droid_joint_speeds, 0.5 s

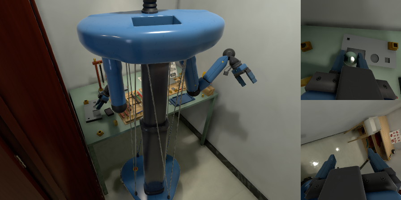R joints 80 10 133 -45 -107 -32, -3 -636 1222, -61 -47 -64, -71 -3 70, 94. L joints 9 -17 106 -40 -91 92, 293 396 918, -13 63 -77, 98 20 -1, 37. Torso joints 822. Base. Camera -889 134 1851, 78 -11 -61, -15 -99 -1

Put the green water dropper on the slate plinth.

[0.01, 0.00, 0.00, 0.01, 0.00, 0.00, 0.00, 0.30, 0.59, -0.62, 0.31, 0.17, -0.22, 0.70, 0.000, 0.000, 0.000, 0.000]
